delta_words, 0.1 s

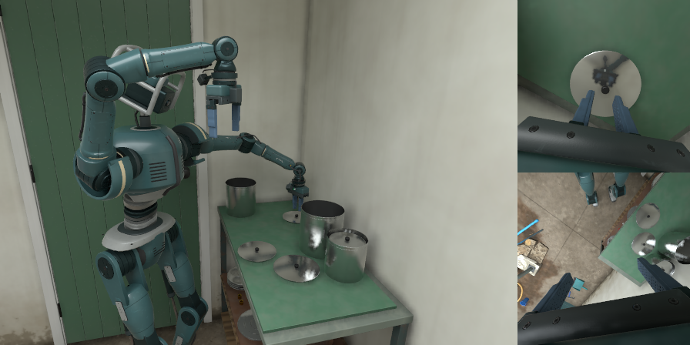R -91 151 880, 0 100 0, 42 0 91, 110. L 215 662 1529, 1 100 -1, -59 2 81, 32. Base. Camera 1536, 1 30 95, 100 -2 0

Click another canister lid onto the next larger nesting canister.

R right 0 L left 1 down 9 away 1 B500500500
